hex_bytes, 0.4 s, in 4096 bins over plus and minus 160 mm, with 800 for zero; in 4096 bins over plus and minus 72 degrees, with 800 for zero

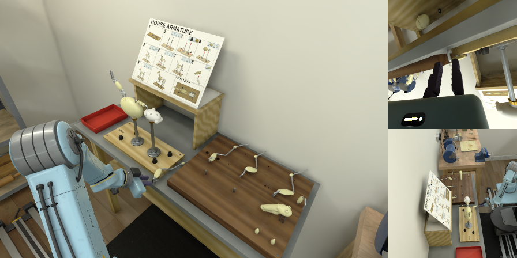R -150 713 577, 63 60 50, -56 -10 82, 19. Base. Camera 714, 3 61 79, 100 -6 0

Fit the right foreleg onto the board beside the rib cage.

7E87C192880A7F17F0D79800800800
